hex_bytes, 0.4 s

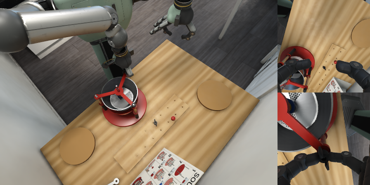R -115 678 442, -2 100 1, -57 -2 82, 11, tips 0 -15 129, 23 87 141, 0 14 130, -23 83 144. L 122 520 503, 0 100 0, 92 0 -40, 40, tips 0 29 129, 23 -102 129, 0 -28 130, -23 -102 129. Base. Camera 873, -6 90 43, 100 7 0

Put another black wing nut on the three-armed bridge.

80680282B800800800FFF800800800800800800800800800800800800800800800800800800AF0800800800800800800800800800800800800800800800
